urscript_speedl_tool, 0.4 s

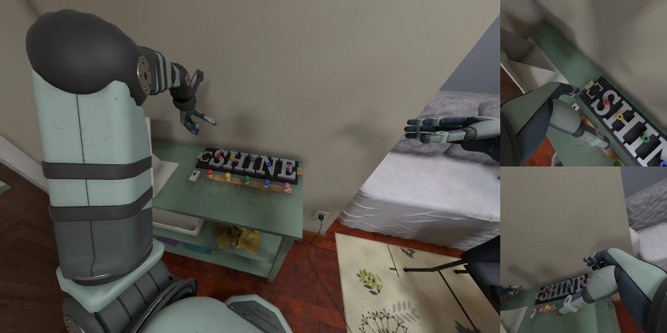R 304 172 252, -86 31 42, 50 26 83, 81, tips 13 -10 103, 18 89 104, 3 90 105, -11 90 102. L -168 344 529, 58 81 13, 80 -53 -28, 81, tips 13 11 103, 20 -89 104, 5 -89 105, -9 -34 56. Base. Camera 557, 0 72 69, 100 0 0

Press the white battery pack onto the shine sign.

speedl(in_tool([0.000, -0.001, 0.000, 0.00, 0.00, 0.00]), a=5) # right
rq_move(0) # right
set_thumb([0.000, 0.000, 0.000]) # right
set_index([0.000, 0.000, 0.000]) # right
set_middle([0.000, 0.000, 0.000]) # right
set_ring([0.000, 0.000, 0.000]) # right
speedl(in_tool([-0.070, -0.039, 0.069, -0.01, -0.21, -0.05]), a=5) # left
rq_move(0) # left
set_thumb([0.000, 0.000, 0.000]) # left
set_index([0.000, 0.000, 0.000]) # left
set_middle([0.000, 0.000, 0.000]) # left
set_ring([0.000, 0.000, 0.000]) # left
set_base([0.000, 0.000, 0.000])
